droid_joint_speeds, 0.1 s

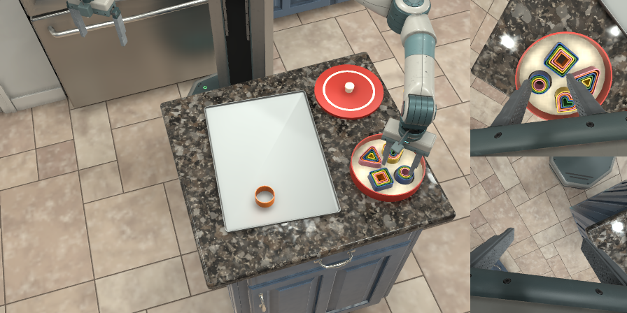R joints 103 50 -84 126 106 -98 77, 469 -229 236, 0 0 -100, 0 100 0, 128. L joints 79 72 -78 64 -94 90 -18, 563 721 84, 0 0 -100, -16 -99 0, 67. Torso joints 769. Base. Camera 1483 633 1481, -49 -22 -84, -33 94 -6

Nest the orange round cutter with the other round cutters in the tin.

[0.00, 0.00, 0.00, 0.01, 0.00, 0.00, 0.01, 0.00, 0.02, -0.22, 0.03, 0.27, -0.04, 0.06, 0.49, 0.48, 0.000, 0.000, 0.000, 0.00]
